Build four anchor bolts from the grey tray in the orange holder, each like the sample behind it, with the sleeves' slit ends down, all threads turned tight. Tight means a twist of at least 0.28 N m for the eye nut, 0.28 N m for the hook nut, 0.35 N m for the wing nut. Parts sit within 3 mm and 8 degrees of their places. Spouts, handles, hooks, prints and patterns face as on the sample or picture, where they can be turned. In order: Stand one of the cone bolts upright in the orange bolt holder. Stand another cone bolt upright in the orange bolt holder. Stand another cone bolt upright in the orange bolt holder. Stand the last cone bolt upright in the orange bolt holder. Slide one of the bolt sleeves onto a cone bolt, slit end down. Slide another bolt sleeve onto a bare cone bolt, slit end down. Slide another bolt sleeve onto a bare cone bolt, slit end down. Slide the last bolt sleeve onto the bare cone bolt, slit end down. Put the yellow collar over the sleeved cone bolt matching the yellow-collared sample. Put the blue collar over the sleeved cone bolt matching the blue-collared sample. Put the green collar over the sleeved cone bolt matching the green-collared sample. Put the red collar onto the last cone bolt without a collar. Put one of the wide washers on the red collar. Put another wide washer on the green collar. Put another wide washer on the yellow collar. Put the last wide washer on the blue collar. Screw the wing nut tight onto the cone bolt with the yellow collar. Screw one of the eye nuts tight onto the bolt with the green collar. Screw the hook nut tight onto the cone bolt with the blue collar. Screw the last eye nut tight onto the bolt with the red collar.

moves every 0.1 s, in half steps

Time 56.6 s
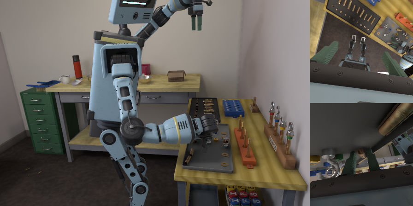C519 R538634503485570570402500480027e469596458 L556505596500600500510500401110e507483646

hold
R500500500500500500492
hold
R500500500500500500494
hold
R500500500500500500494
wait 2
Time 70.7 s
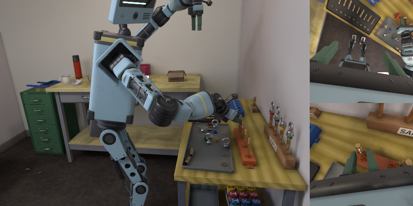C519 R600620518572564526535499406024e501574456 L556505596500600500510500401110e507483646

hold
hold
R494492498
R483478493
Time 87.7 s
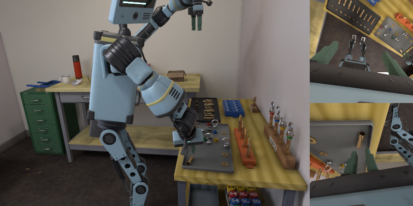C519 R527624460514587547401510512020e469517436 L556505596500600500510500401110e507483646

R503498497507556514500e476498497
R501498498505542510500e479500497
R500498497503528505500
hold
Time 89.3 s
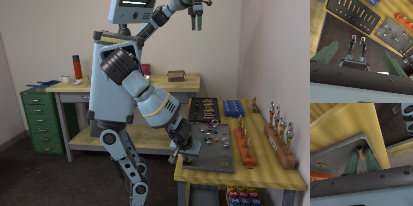C519 R527634460522587544410500544020e467526434 L556505596500600500510500401110e507483646

hold
R500500500500500500492
hold
R500500500500500500494
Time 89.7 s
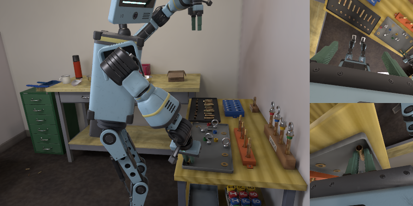C519 R527634460522587544410500544014e467526434 L556505596500600500510500401110e507483646

hold
R500500500500500500494
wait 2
R500480500498500499500
R506460500495496496500
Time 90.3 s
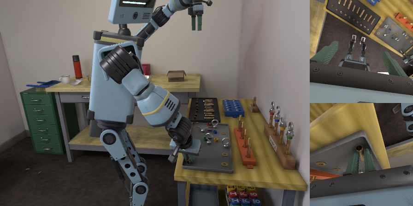C519 R527631460522587543410501544014e467525434 L556505596500600500510500401110e507483646

R523452504488482487500
R540456509476468476500
R552464511467458471500
R559470512462454467500
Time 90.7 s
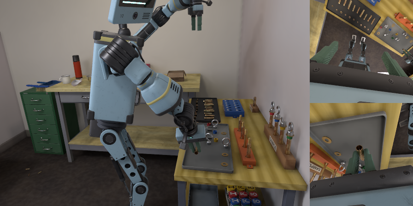C519 R536623462528590533404524518014e468518435 L556505596500600500510500401110e507483646

R562472512461452466500
R560472513461454466500
R552476511467460471500e544466520
R545478510473464473500e544464523
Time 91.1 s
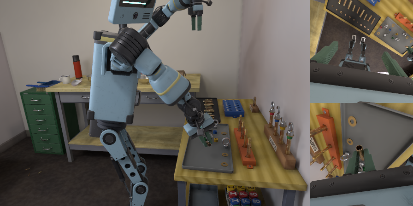C519 R548617464541589520413545478014e475512438 L556505596500600500510500401110e507483646

R540482512476466476500e525486511
R548478513471462475500e492522491
R553474512467460471500e476548479
R559470512464456465500
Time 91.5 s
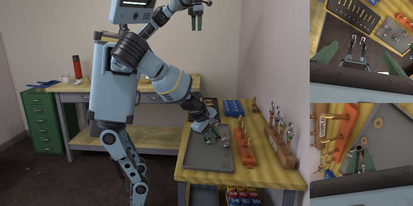C519 R559612467554583515434552445014e476514438 L556505596500600500510500401110e507483646

R563466513461454463500
R562470517459452464500
R564468519461452466500
R562468517461452466500
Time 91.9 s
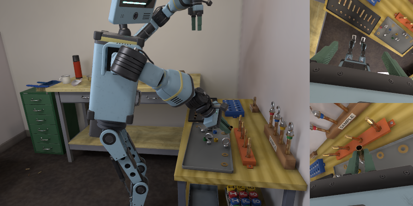C519 R572605471569571514473543414014e475525435 L556505596500600500510500401110e507483646

R562468517461452466500e514532499 Le500498500
R559468517462454464500e523518504 Le501498498
R559468520464454465500e527508505 Le500498500
R557472520464454468500
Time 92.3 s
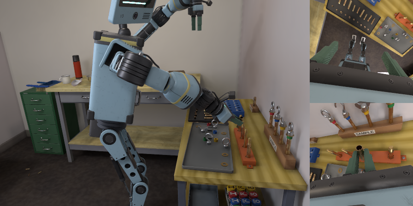C519 R585598475579557522514518403014e479529436 L556505596500600500510500401110e507483646

R554474521464456468500
R538492515474468475500
R519516506486484488500
R504522501495494496500
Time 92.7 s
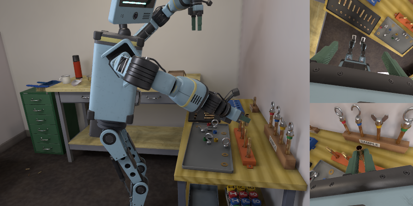C519 R592598478581550529534499406014e484533437 L556505596500600500510500401110e507483646

R502512501
R500504500
hold
hold
R500506500
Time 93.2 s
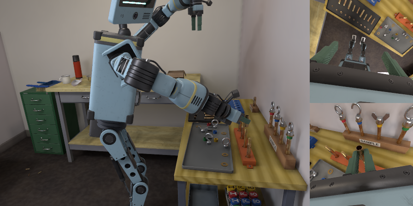C519 R592599478582550530535499406014e484535437 L556505596500600500510500401110e507483646

R500514500
R501520498
R501518498
R500514500
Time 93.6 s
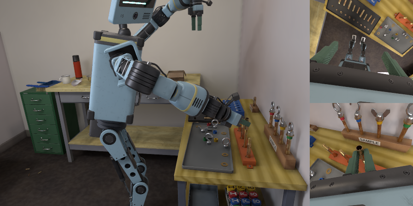C519 R592603478581550530535499406014e485537437 L556505596500600500510500401110e507483646

hold
hold
R500502500
R500514500
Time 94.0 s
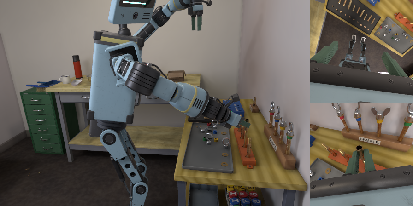C519 R592604478582550530535499406014e485538437 L556505596500600500510500401110e507483646

R500526500
R500534500
R500540500
R500542500
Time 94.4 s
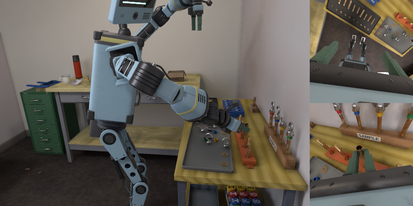C519 R592611478582550530535499406014e489538439 L556505596500600500510500401110e507483646

R500544500
R500544500
R499538502
R500530500
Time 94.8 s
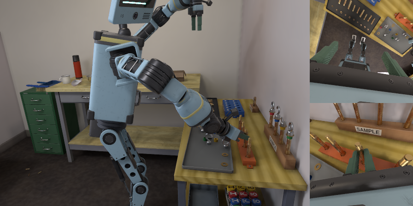C519 R592619478582549530535499406014e496538442 L556505596500600500510500401110e507483646

hold
hold
R498502499
hold
R498502499500500500512
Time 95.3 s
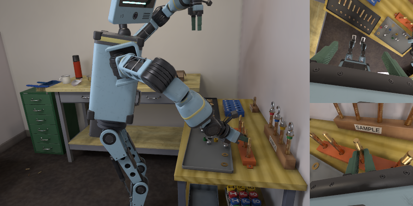C519 R592621478582549530535499406014e498537443 L556505596500600500510500401110e507483646

hold
hold
hold
R496494499
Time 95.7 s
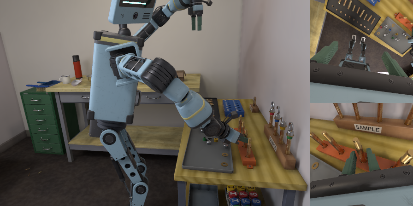C519 R592621478582549530535499406026e498537443 L556505596500600500510500401110e507483646

R483482493
R478460491499502502500
R487430494
R499410502
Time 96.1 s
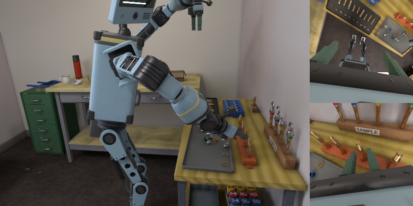C519 R589613476582550529534499406026e491534439 L556505596500600500510500401110e507483646

R510408506500498500500e471464491
R516414509e484460497
R516430506e499456504
R513448503e500458506
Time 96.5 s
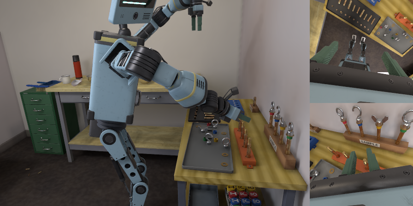C519 R591595478581550530535499406026e486524439 L556505596500600500510500401110e507483646

R507472501e502478504
Re502492501
hold
R501498498
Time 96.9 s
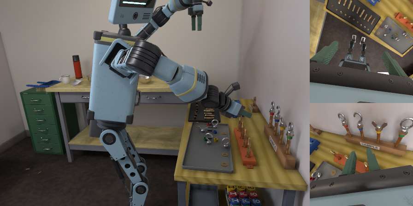C519 R592592478581550529535499406026e487522439 L556505596500600500510500401110e507483646

hold
hold
hold
hold
R501498498501502498500
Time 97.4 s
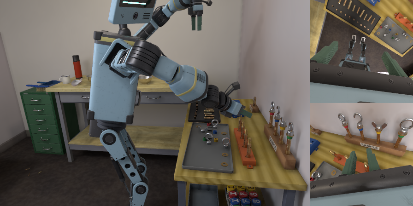C519 R592591478582550529535499406026e487521439 L556505596500600500510500401110e507483646

R501494493501504498500
R501492490503506497500
R501490487503508497500
R502488483501508496500
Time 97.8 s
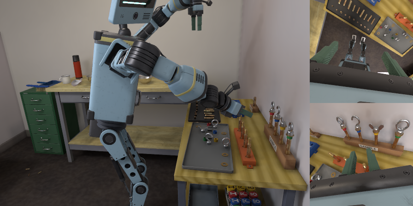C519 R592590476584548527531500405026e485521439 L556505596500600500510500401110e507483646

R502484480502510494500
R501484477504512493500
R500482473505514494500
R499482467505516494500
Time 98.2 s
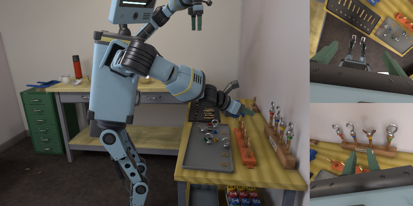C519 R592586471588543521522501403026e482521438 L556505596500600500510500401110e507483646

R498482466504518493500e481502494
R496482465504520493500e483504495
R495482463505522494500e483504495
R493488462507522495500e481506494
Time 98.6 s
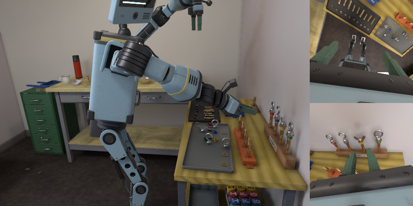C519 R592582463592538509508504400026e478522437 L556505596500600500510500401110e507483646

R492486461507524495500e478506494
R488488460507524495500e478508494
R483498461508526497500e481514494
R485496463508526497500e481514494
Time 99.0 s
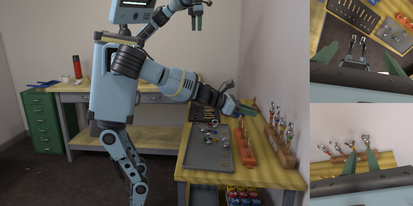C519 R589580454593535494490509401026e474524435 L556505596500600500510500401110e507483646

R482502466508526499500e481516494
R481508467509526502500e481520494
R481512467509528505500e486522495
R483514471509528505500e490524496
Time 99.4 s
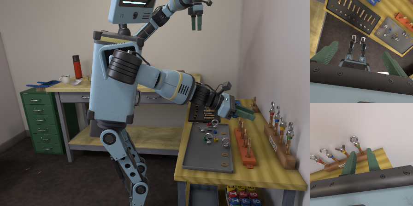C519 R585581447590537478471516406026e471527434 L556505596500600500510500401110e507483646

R481522476512528508500e494530498 Le500502500
R483526483512526511500e500534497
R487530491512524516500e505536497
R489534498513522519500e513538501
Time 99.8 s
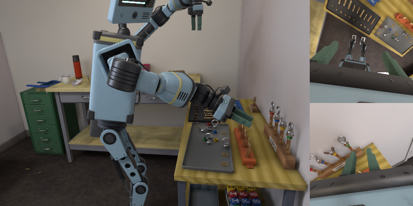C519 R582586443581547465452520415026e470534433 L556505596500600500510500401110e507482646

R491540511514518523500e519542503
R494536524514514526500e524538506 Le501500498
R495530539515508529500e535532509
R496532555518504534500
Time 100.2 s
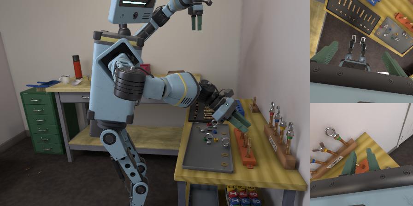C519 R580594447568563463440519422026e475542434 L556505596500600500510500401110e507483646

R497530570518498537500
R498516572515492534500e543520514
R493510574513486533500e545510516
R492500578512484532500e546506517
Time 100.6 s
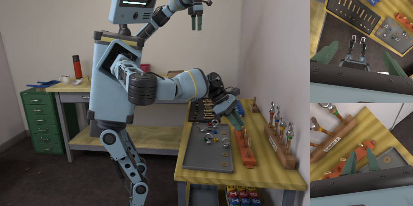C519 R579599462550583474440512421026e485547438 L556505596500600500510500401110e507483646

R489494579512480532500e547504520
R488486577510476531500e547494520
R485482572509476529500e542492519
R482478569507474528500e542492519
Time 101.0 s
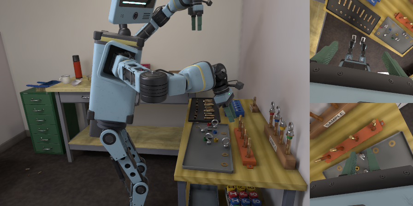C519 R576597479533594488451506413026e494546442 L556505596500600500510500401110e507483646

R481470564506474524500e538486520
R480470557504474522500e537484519
R479468551504476522500e532480518
R479474545503476521500e529482518
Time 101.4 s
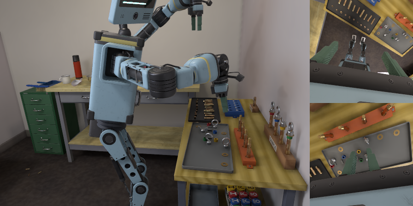C519 R571590491517598496468502405026e502543446 L556506596500600500510500401110e507483646

R483466541502478515500e525480517
R480472535502480515500e522482514
R481476528501482514500e519484512
R486474522501482511500e516484512
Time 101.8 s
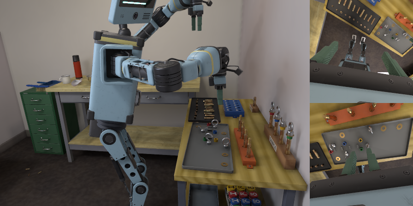C519 R567584499506600499483500401026e507539449 L556505596500600500510500401110e507483646

R487478518502486510500e513486509
R490484515501490508500e509490508
R491490511500492506500e508494507
R498490506
